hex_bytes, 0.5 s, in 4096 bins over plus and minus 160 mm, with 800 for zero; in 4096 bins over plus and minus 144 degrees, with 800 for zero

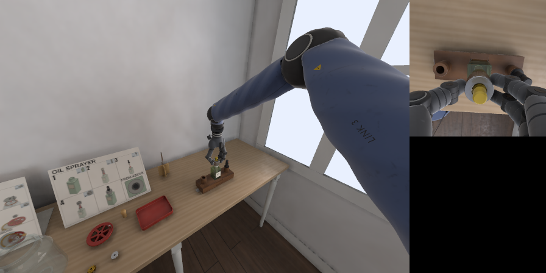R 72 535 729, 0 100 0, 83 0 56, 36, tips 0 -29 176, 15 29 178, -15 30 178. Base. Camera 715, 0 44 90, 100 0 0

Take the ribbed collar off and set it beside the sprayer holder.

5B49184F57FF7FC833DB4800800800800800800800800800800800800
